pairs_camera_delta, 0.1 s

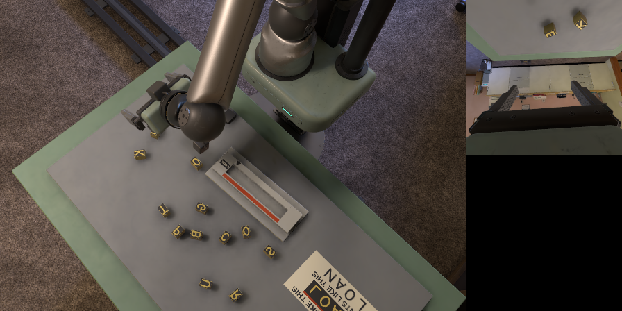R -176 -125 832, -56 -29 78, -69 68 -25, 110. Base. Camera 1747, 0 -37 -93

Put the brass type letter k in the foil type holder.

position x=+0 y=+7 z=+18
